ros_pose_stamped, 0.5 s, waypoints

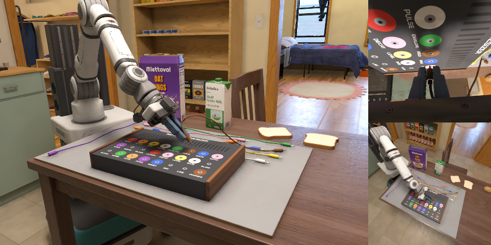R 774 -4 104, 69 27 -67, -37 93 -1, 10. Base. Camera 1381 -497 392, -74 61 -30, 64 77 -3
pose: {position: {x: 0.7744, y: -0.0040, z: 0.1043}, orientation: {x: -0.176, y: 0.898, z: 0.072, w: 0.397}}
gripper: {position: 0.0105}
base: {forward: 0.0000, left: 0.0000, turn_left: 0.000}

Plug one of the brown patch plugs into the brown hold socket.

pose: {position: {x: 0.7753, y: -0.0039, z: 0.0980}, orientation: {x: -0.173, y: 0.897, z: 0.074, w: 0.399}}
gripper: {position: 0.0005}
base: {forward: -0.0002, left: 0.0000, turn_left: 0.000}
